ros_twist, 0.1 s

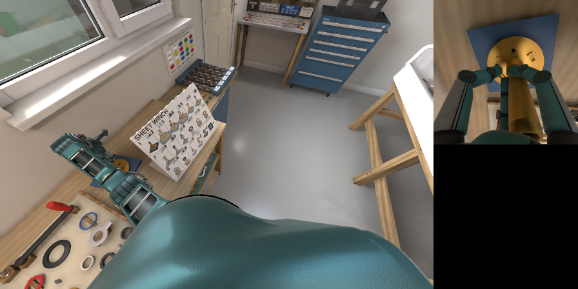R 578 366 86, 2 1 -100, -94 -34 -3, 12, tips 0 -15 153, 13 7 152, -11 7 152. Base. Camera 103 -20 704, 53 -19 -83, -33 -94 0

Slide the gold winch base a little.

twist: {linear: {x: -0.055, y: -0.024, z: 0.002}, angular: {x: 0.00, y: 0.00, z: 0.00}}
gripper: {position: 0.014}
thumb: {thumb_x: 0.000, thumb_y: 0.000, thumb_z: 0.000}
index: {index_x: 0.000, index_y: 0.000, index_z: 0.000}
middle: {middle_x: 0.000, middle_y: 0.000, middle_z: 0.000}
cmd_vel: {linear: {x: 0.000, y: 0.000}, angular: {z: 0.00}}
